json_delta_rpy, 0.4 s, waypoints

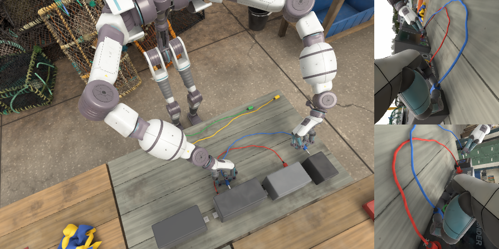R 841 -124 56, 60 -15 -78, 10 99 -11, 3, tips 24 42 133, 27 74 135, 9 56 78. L 884 301 56, 62 -12 -77, 10 99 -8, 3, tips 24 -41 133, 27 -73 136, 9 -56 78. Base. Camera 1046 -312 1149, -47 14 -87, 47 87 -12

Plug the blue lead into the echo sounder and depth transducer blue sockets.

{"right": {"position": {"x": 9.4, "y": -2.3, "z": -8.9}, "rotation": {"roll": 0.9, "pitch": 1.1, "yaw": 0.0}, "grip": 0.00, "thumb": {"thumb_x": 0.8, "thumb_y": 5.3, "thumb_z": -2.1}, "index": {"index_x": 1.0, "index_y": -6.0, "index_z": -3.0}, "middle": {"middle_x": 0.0, "middle_y": 0.0, "middle_z": -0.1}}, "left": {"position": {"x": 9.9, "y": -0.7, "z": -9.6}, "rotation": {"roll": -0.5, "pitch": 0.4, "yaw": 0.3}, "grip": 0.00, "thumb": {"thumb_x": 0.8, "thumb_y": -5.4, "thumb_z": -2.1}, "index": {"index_x": 1.0, "index_y": 5.9, "index_z": -3.0}, "middle": {"middle_x": 0.0, "middle_y": 0.0, "middle_z": -0.1}}, "base": {"forward": -0.2, "left": 0.1, "turn_left": 0.0}}
